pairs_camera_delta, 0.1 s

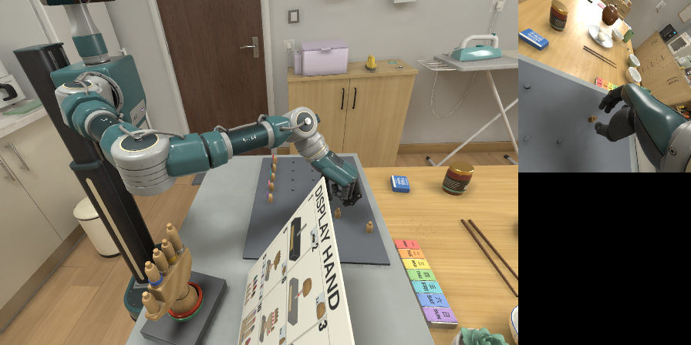R 201 65 668, 8 83 55, 92 15 -36, 26, tips 15 26 124, 23 67 125, 6 68 125, -10 40 66, -21 39 59. Base. Camera 513, -9 -83 -55

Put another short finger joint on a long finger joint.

position x=+0 y=+4 z=+1 rotation rx=+0.0 ry=+0.2 rz=-0.3 grip=-1 thumb thumb_x=+0 thumb_y=+0 thumb_z=+0 middle middle_x=+0 middle_y=+0 middle_z=+0 little little_x=+0 little_y=+0 little_z=+0 | base forward=+0 left=+0 turn_left=+0.0
